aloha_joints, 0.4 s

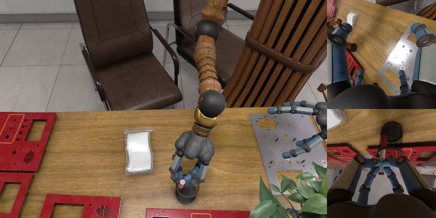R joints 9 18 -48 90 -2 -66 -32, 746 70 136, 60 18 -78, 16 93 34, 15, tips 0 -16 175, 13 0 174, 4 19 176, -18 -5 176. L joints 10 -28 21 134 55 -101 12, 354 233 185, 30 -62 -72, -90 -44 0, 195, tips 0 110 179, 110 0 179, 0 -110 179, -110 0 179. Torso joints 495. Camera 988 205 924, -43 -40 -81, -68 73 0
[0.167, -0.495, 0.370, 2.332, 0.966, -1.770, 0.210, 1.00, 0.000, 0.110, 0.179, 0.110, 0.000, 0.179, 0.000, -0.110, 0.179, -0.110, 0.000, 0.179, 0.164, 0.320, -0.831, 1.574, -0.033, -1.156, -0.567, 0.08, 0.000, -0.016, 0.175, 0.013, 0.000, 0.174, 0.004, 0.019, 0.176, -0.018, -0.005, 0.176, 0.495]

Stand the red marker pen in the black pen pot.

[0.167, -0.494, 0.370, 2.334, 0.966, -1.771, 0.212, 1.00, 0.000, 0.110, 0.179, 0.110, 0.000, 0.179, 0.000, -0.110, 0.179, -0.110, 0.000, 0.179, 0.213, 0.322, -0.861, 1.583, -0.014, -1.154, -0.585, 0.00, 0.000, -0.015, 0.175, 0.014, 0.000, 0.174, 0.000, 0.013, 0.173, -0.012, 0.000, 0.173, 0.494]
